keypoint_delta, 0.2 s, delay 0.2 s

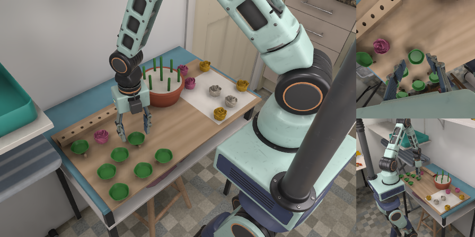R -115 727 644, 1 100 0, 90 -1 43, 68. Base. Camera 1586, 2 72 70, 100 -3 0

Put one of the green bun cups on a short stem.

R500514502501499500501499500
